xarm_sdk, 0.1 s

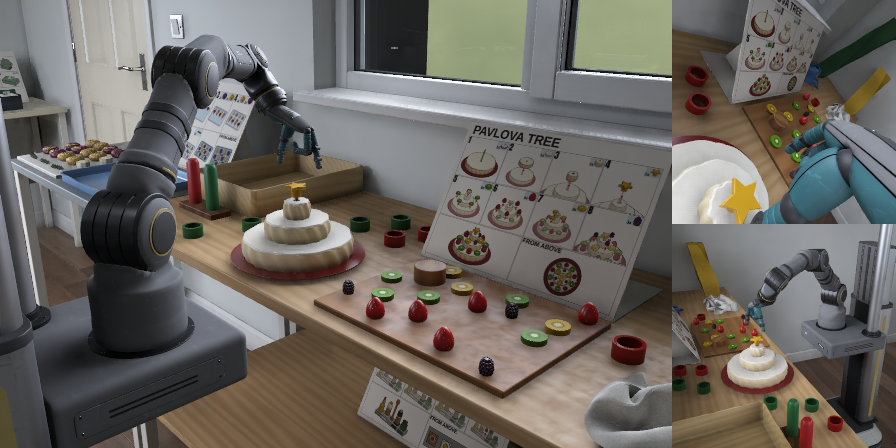R 511 196 206, 0 0 -100, 31 -95 0, 56, tips 13 -8 104, 13 86 105, 5 36 63. Base. Camera -300 -832 515, 63 71 -32, 75 -67 -1
arm.set_servo_cartesian([511.0, 195.6, 206.5, -180.0, 0.0, 17.9])
arm.set_gripper_position(589)
arm.move_thumb(12.8, -7.6, 104.1)
arm.move_index(12.9, 85.7, 104.7)
arm.move_middle(5.0, 36.2, 62.9)
base.move(0.0, 0.0, 0.0)

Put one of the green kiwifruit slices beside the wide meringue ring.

arm.set_servo_cartesian([513.4, 169.5, 217.0, -180.0, 0.0, 14.6])
arm.set_gripper_position(419)
arm.move_thumb(12.8, 4.7, 104.5)
arm.move_index(12.9, 73.0, 105.2)
arm.move_middle(5.0, 36.0, 63.3)
base.move(0.2, 0.0, 0.0)
